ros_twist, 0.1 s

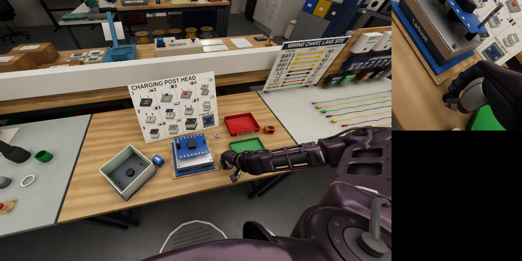R 372 -214 26, -1 0 -100, 94 33 -1, 12, tips 12 23 105, 20 47 106, 6 49 105, -8 33 55, -18 33 50. Base. Head -13 52. Camera 124 -19 643, 61 -13 -78, -22 -98 0

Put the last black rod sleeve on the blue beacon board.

twist: {linear: {x: 0.003, y: 0.000, z: 0.078}, angular: {x: 0.00, y: 0.00, z: 0.00}}
gripper: {position: 0.000}
thumb: {thumb_x: -0.010, thumb_y: -0.018, thumb_z: 0.009}
index: {index_x: -0.001, index_y: 0.012, index_z: 0.010}
middle: {middle_x: 0.000, middle_y: 0.000, middle_z: 0.000}
ring: {ring_x: 0.000, ring_y: 0.000, ring_z: 0.000}
little: {little_x: 0.000, little_y: 0.000, little_z: 0.000}
cmd_vel: {linear: {x: 0.000, y: 0.000}, angular: {z: 0.00}}
head: {pan: 0.00, tilt: 0.00}
